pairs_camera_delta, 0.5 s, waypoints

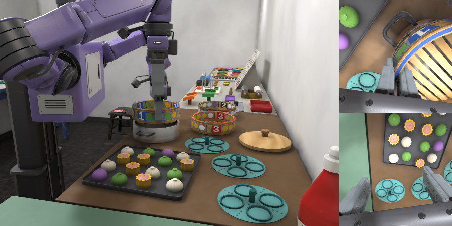R -27 -69 715, 0 96 27, -1 -27 96, 94. L -43 11 1080, 0 96 27, -22 -26 94, 11. Base. Camera 1303, 0 -96 -27

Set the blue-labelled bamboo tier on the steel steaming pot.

R: position x=+0 y=+0 z=+1 | L: position x=+0 y=+19 z=+5 rotation rx=+0.1 ry=+0.0 rz=+0.0 grip=-11 | base forward=+0 left=+0 turn_left=+0.0
